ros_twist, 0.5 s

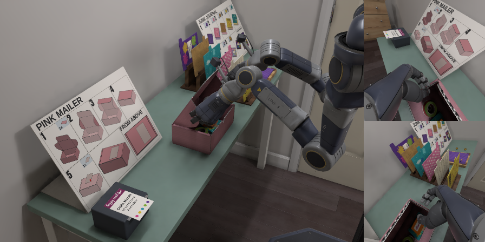R 520 -102 163, 58 41 -71, 28 -91 -30, 31, tips 14 24 124, 24 69 125, 6 69 125, -10 40 66, -22 39 59. L 529 113 150, 59 -40 -70, -26 -92 30, 1, tips 15 -38 124, 23 -54 125, 6 -54 125, -10 -42 57, -22 -41 52. Base. Camera 75 1045 815, 40 -73 -56, -88 -48 -1

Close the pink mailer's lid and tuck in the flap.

right_twist: {linear: {x: -0.061, y: 0.020, z: 0.073}, angular: {x: -0.23, y: -0.19, z: 0.41}}
right_gripper: {position: 0.031}
right_thumb: {thumb_x: 0.000, thumb_y: 0.000, thumb_z: 0.000}
right_index: {index_x: 0.000, index_y: 0.000, index_z: 0.000}
right_middle: {middle_x: 0.000, middle_y: 0.000, middle_z: 0.000}
right_ring: {ring_x: 0.000, ring_y: 0.000, ring_z: 0.000}
right_little: {little_x: 0.000, little_y: 0.000, little_z: 0.000}
left_twist: {linear: {x: 0.000, y: 0.000, z: 0.000}, angular: {x: 0.00, y: 0.00, z: 0.00}}
left_gripper: {position: 0.000}
left_thumb: {thumb_x: 0.000, thumb_y: 0.000, thumb_z: 0.000}
left_index: {index_x: 0.000, index_y: 0.000, index_z: 0.000}
left_middle: {middle_x: 0.000, middle_y: 0.000, middle_z: 0.000}
left_ring: {ring_x: 0.000, ring_y: 0.000, ring_z: 0.002}
left_little: {little_x: 0.000, little_y: 0.000, little_z: 0.000}
cmd_vel: {linear: {x: 0.000, y: 0.000}, angular: {z: 0.000}}
